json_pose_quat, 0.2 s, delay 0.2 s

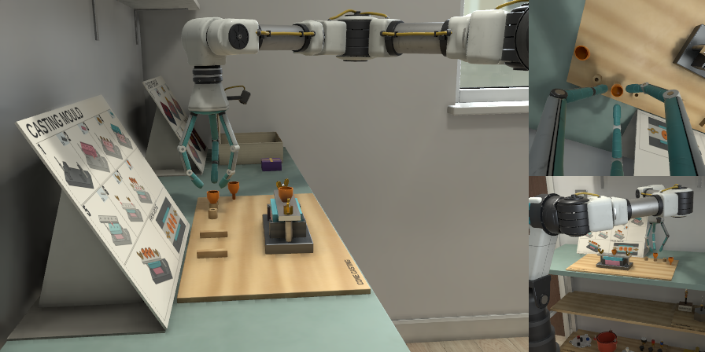R 663 -258 75, 0 0 -100, 0 100 0, 38, tips 0 -25 200, 22 13 199, -22 13 200. Base. Camera 473 851 334, 7 -97 -22, -100 -7 -2
{"arm": {"position": [0.663, -0.258, 0.075], "rotation": [0.000, 0.000, 1.000, -0.002], "gripper": 0.038, "thumb": [0.000, -0.025, 0.200], "index": [0.022, 0.013, 0.199], "middle": [-0.022, 0.013, 0.200]}, "base": [0.000, 0.000, 0.000]}

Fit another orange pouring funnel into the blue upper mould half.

{"arm": {"position": [0.662, -0.258, 0.051], "rotation": [0.000, 0.000, 1.000, -0.001], "thumb": [0.000, -0.026, 0.200]}}
